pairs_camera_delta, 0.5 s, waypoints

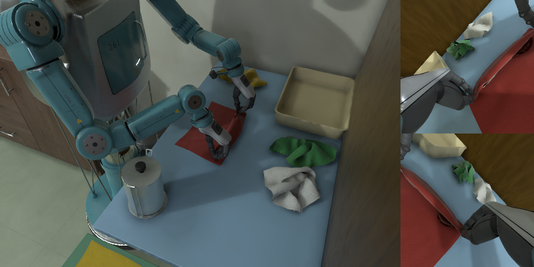R 45 60 999, -16 66 73, 92 37 -14, 0, tips 13 45 122, 18 55 125, 4 54 124. L 147 -95 1158, -15 65 75, -85 -47 24, 0, tips 16 -45 123, 23 -56 125, 4 -53 125. Base. Camera 1582, 0 -72 -70

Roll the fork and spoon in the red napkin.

R: position x=-19 y=+4 z=+15 rotation rx=+0.0 ry=-0.1 rz=+0.0 thumb thumb_x=+5 thumb_y=+19 thumb_z=-9 index index_x=+1 index_y=-17 index_z=-7 middle middle_x=+0 middle_y=-5 middle_z=-3 | L: position x=-19 y=+4 z=+15 rotation rx=+0.0 ry=-0.1 rz=+0.1 thumb thumb_x=+2 thumb_y=-21 thumb_z=-10 index index_x=-3 index_y=+17 index_z=-7 middle middle_x=+1 middle_y=+6 middle_z=-3 | base forward=+0 left=+0 turn_left=+0.0
